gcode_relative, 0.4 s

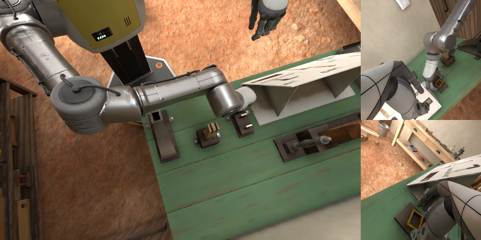R 591 265 37, 4 3 -100, -1 100 3, 50, tips 13 18 134, 26 84 135, 6 84 135, -11 43 72. L 465 350 252, -1 0 -100, -92 39 1, 11, tips 15 -31 134, 17 -70 135, 7 -47 81, -11 -43 72. Base. Camera 702 -28 692, -25 11 -96, 52 85 -4

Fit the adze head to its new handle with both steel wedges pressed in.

T1 G91 G1 X-0.3 Y-0.1 Z-8.4 A0.1 B-0.1 C-0.1 S50.5
T2 G91 G1 X-0.1 Y-0.4 Z0.2 A0.0 B0.0 C0.0 S10.9
